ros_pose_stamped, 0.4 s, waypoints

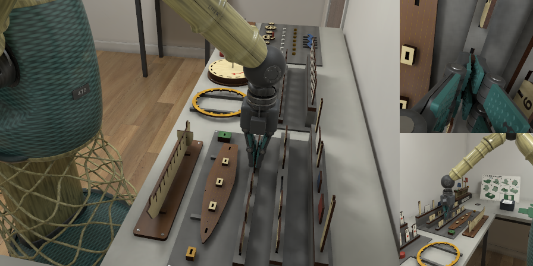R 705 56 46, 0 0 -100, 95 31 0, 3. Base. Camera 960 -615 591, -43 71 -56, 86 52 -1
pose: {position: {x: 0.7054, y: 0.0558, z: 0.0456}, orientation: {x: -0.588, y: -0.809, z: 0.000, w: 0.002}}
gripper: {position: 0.0035}
base: {forward: 0.0000, left: 0.0000, turn_left: 0.000}

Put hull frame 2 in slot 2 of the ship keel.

pose: {position: {x: 0.7057, y: 0.0557, z: 0.0665}, orientation: {x: -0.588, y: -0.809, z: -0.001, w: 0.001}}
gripper: {position: 0.0000}
base: {forward: -0.0003, left: 0.0000, turn_left: 0.000}
